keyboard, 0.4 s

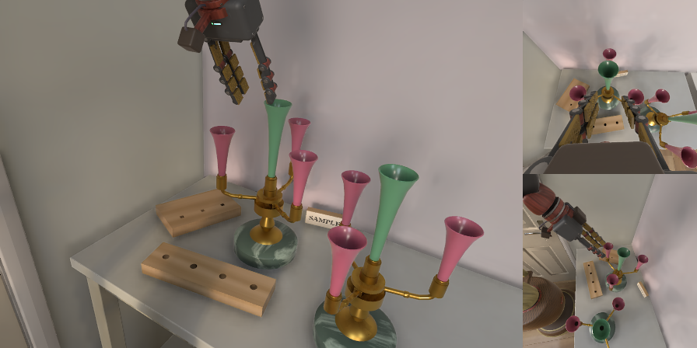R -4 154 603, 30 83 47, 88 -6 -47, 49. Base. Camera 579, 3 47 88, 100 -7 0

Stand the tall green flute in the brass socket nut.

esc
